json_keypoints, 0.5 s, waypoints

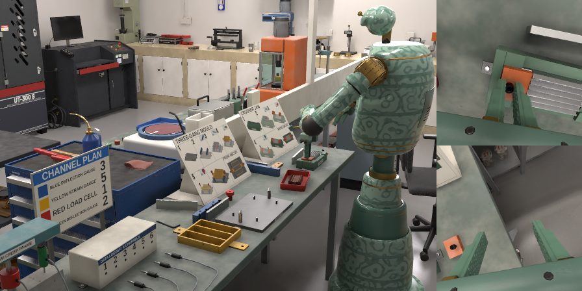R 326 -335 944, 42 -9 -90, -22 -98 0, 66. L 351 67 865, 0 0 -100, 2 -100 0, 12. Base. Camera -482 2400 1669, 47 -83 -29, -87 -49 -1
{"right": {"points": [275.1, -324.1, 1052.2, 335.2, -293.2, 944.1, 316.6, -376.9, 943.9]}, "left": {"points": [351.5, 66.3, 985.5, 351.7, 50.7, 865.4, 351.2, 82.7, 865.6]}, "base": [0.0, 0.0, 0.000]}

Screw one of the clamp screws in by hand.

{"right": {"points": [274.9, -324.1, 1052.1, 335.0, -293.1, 944.1, 316.5, -376.9, 943.9]}, "left": {"points": [351.5, 67.1, 985.2, 342.3, 62.9, 865.2, 360.2, 72.0, 865.2]}, "base": [0.1, 0.0, 0.000]}
